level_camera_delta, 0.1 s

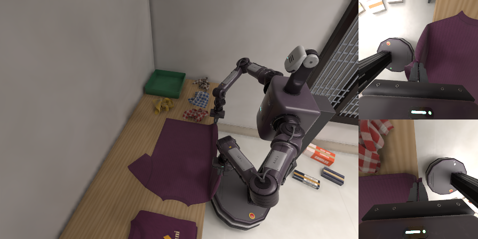R 319 1072 1053, 0 100 -1, 98 0 -21, 3. L 263 993 556, 0 100 0, -98 0 20, 2. Base. Camera 1145, 2 70 71, 100 -2 0

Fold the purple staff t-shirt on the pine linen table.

R490496503500500500498 L471487506500500500499 B500500500
